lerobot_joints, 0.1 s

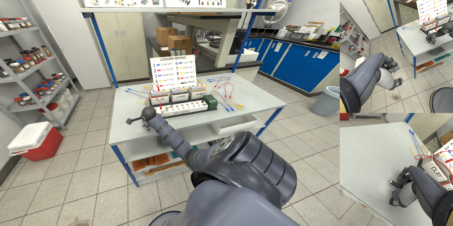R joints 19 16 -3 102 1 -86 23, 570 -314 -3, -1 -3 -100, 94 -35 0, 20, tips 17 22 107, 17 72 107, 6 44 74, -10 40 66, -21 39 59. L joints 80 60 -53 107 99 -77 23, 500 201 303, -17 -30 -94, -87 50 0, 26, tips 15 -26 124, 21 -67 125, 4 -67 125, -12 -68 122, -28 -70 109. Torso joints 712. Base. Head -46 42. Camera 108 -60 570, 52 -53 -67, -72 -70 0
{"right_j1.pos": 18.9, "right_j2.pos": 15.8, "right_j3.pos": -3.0, "right_j4.pos": 101.8, "right_j5.pos": 1.0, "right_j6.pos": -86.4, "right_j7.pos": 22.8, "right_grip.pos": 21, "right_thumb_x.pos": 16.7, "right_thumb_y.pos": 22.5, "right_thumb_z.pos": 106.5, "right_index_x.pos": 16.8, "right_index_y.pos": 71.9, "right_index_z.pos": 107.4, "right_middle_x.pos": 6.3, "right_middle_y.pos": 43.6, "right_middle_z.pos": 74.3, "right_ring_x.pos": -9.9, "right_ring_y.pos": 40.4, "right_ring_z.pos": 66.2, "right_little_x.pos": -21.4, "right_little_y.pos": 39.1, "right_little_z.pos": 59.5, "left_j1.pos": 79.7, "left_j2.pos": 60.4, "left_j3.pos": -52.8, "left_j4.pos": 107.1, "left_j5.pos": 99.1, "left_j6.pos": -77.4, "left_j7.pos": 23.5, "left_grip.pos": 27, "left_thumb_x.pos": 15.2, "left_thumb_y.pos": -26.2, "left_thumb_z.pos": 123.9, "left_index_x.pos": 20.9, "left_index_y.pos": -66.9, "left_index_z.pos": 125.1, "left_middle_x.pos": 4.1, "left_middle_y.pos": -67.0, "left_middle_z.pos": 125.4, "left_ring_x.pos": -12.4, "left_ring_y.pos": -68.0, "left_ring_z.pos": 121.7, "left_little_x.pos": -27.6, "left_little_y.pos": -69.7, "left_little_z.pos": 109.0, "t1.pos": 711.6, "forward.pos": 0.0, "left.pos": 0.0, "turn_left.pos": 0.0, "pan.pos": -46.0, "tilt.pos": 42.1}

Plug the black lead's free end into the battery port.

{"right_j1.pos": 20.8, "right_j2.pos": 15.9, "right_j3.pos": -6.8, "right_j4.pos": 100.5, "right_j5.pos": -4.2, "right_j6.pos": -89.3, "right_j7.pos": 23.0, "right_grip.pos": 3, "right_thumb_x.pos": 17.7, "right_thumb_y.pos": 36.5, "right_thumb_z.pos": 101.5, "right_index_x.pos": 18.8, "right_index_y.pos": 58.9, "right_index_z.pos": 102.4, "right_middle_x.pos": 6.3, "right_middle_y.pos": 43.6, "right_middle_z.pos": 71.3, "right_ring_x.pos": -9.9, "right_ring_y.pos": 40.4, "right_ring_z.pos": 63.2, "right_little_x.pos": -20.3, "right_little_y.pos": 39.1, "right_little_z.pos": 56.5, "left_j1.pos": 79.7, "left_j2.pos": 60.4, "left_j3.pos": -52.8, "left_j4.pos": 107.1, "left_j5.pos": 99.1, "left_j6.pos": -77.4, "left_j7.pos": 23.5, "left_grip.pos": 27, "left_thumb_x.pos": 15.2, "left_thumb_y.pos": -27.1, "left_thumb_z.pos": 124.4, "left_index_x.pos": 20.9, "left_index_y.pos": -66.6, "left_index_z.pos": 125.7, "left_middle_x.pos": 4.1, "left_middle_y.pos": -66.9, "left_middle_z.pos": 125.4, "left_ring_x.pos": -12.4, "left_ring_y.pos": -68.2, "left_ring_z.pos": 121.7, "left_little_x.pos": -27.6, "left_little_y.pos": -69.6, "left_little_z.pos": 108.9, "t1.pos": 711.6, "forward.pos": 0.0, "left.pos": 0.0, "turn_left.pos": 0.0, "pan.pos": -45.9, "tilt.pos": 42.1}
